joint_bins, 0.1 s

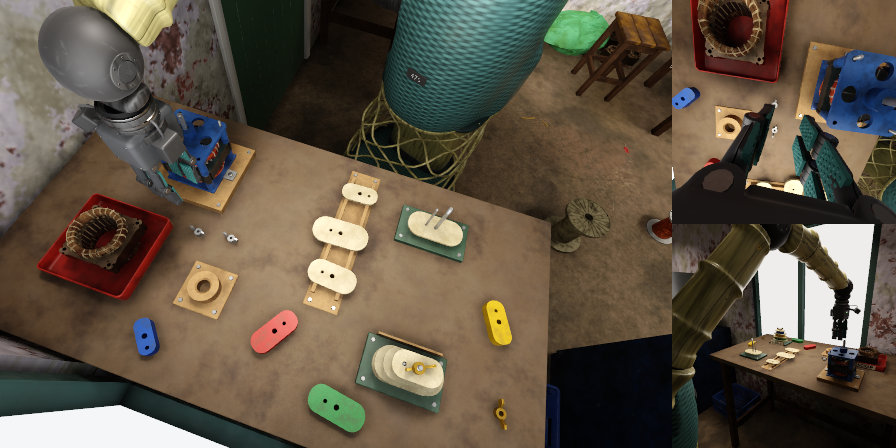R joints 142 -3 13 75 -6 -68 89, 859 -79 162, -1 -1 -100, -96 -27 1, 36. Torso joints 405. Camera 938 293 642, -38 -23 -89, -66 75 9

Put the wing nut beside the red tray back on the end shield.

123 126 127 128 129 132 129 82 128
